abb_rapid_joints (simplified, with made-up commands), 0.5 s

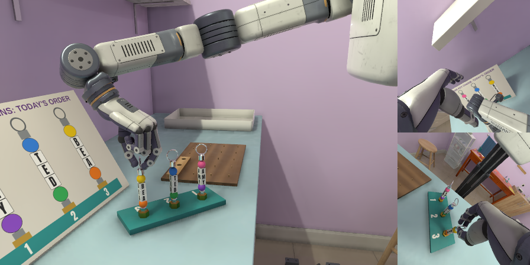R joints 74 -3 -88 41 102 -108 -137, 529 2 142, 0 0 -100, -100 -6 0, 9, tips 16 35 123, 24 59 125, 6 59 125, -10 40 65, -21 39 59. L joints 101 10 -71 77 62 -97 61, 625 -18 495, 0 0 -100, -100 0 0, 96, tips 15 12 123, 21 -106 124, 4 -106 125, -13 -107 122, -28 -104 102. Torso joints 790. Camera 281 565 364, 21 -94 -26, -98 -21 -2
T_ROB_R: MoveAbsJ [73.9,-3.3,-87.7,40.7,101.5,-107.5,-137.1], v10, fine, tool0;
T_ROB_R: g_MoveTo 9.1;
T_ROB_R: Set_thumb [15.7,34.7,123.3];
T_ROB_R: Set_index [23.6,58.6,125.0];
T_ROB_R: Set_middle [5.9,58.9,124.7];
T_ROB_R: Set_ring [-9.7,40.2,65.3];
T_ROB_R: Set_little [-21.2,39.2,59.3];
T_ROB_L: MoveAbsJ [101.5,10.0,-71.0,76.5,62.1,-96.8,60.6], v10, fine, tool0;
T_ROB_L: g_MoveTo 96.0;
T_ROB_L: Set_thumb [15.1,12.0,123.1];
T_ROB_L: Set_index [21.1,-105.7,124.2];
T_ROB_L: Set_middle [4.0,-106.2,125.3];
T_ROB_L: Set_ring [-12.5,-106.9,121.5];
T_ROB_L: Set_little [-28.1,-104.4,102.2];
Set_torso [790.3];

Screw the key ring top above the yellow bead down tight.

T_ROB_R: MoveAbsJ [73.1,-1.5,-85.6,42.1,102.3,-105.8,-131.4], v20, fine, tool0;
T_ROB_R: g_MoveTo 0.0;
T_ROB_R: Set_thumb [15.2,38.8,124.2];
T_ROB_R: Set_index [23.6,49.9,125.3];
T_ROB_R: Set_middle [5.9,51.3,125.0];
T_ROB_R: Set_ring [-9.8,39.8,66.6];
T_ROB_R: Set_little [-21.3,39.5,59.8];
T_ROB_L: MoveAbsJ [101.5,9.8,-71.1,76.4,62.1,-96.8,60.6], v10, fine, tool0;
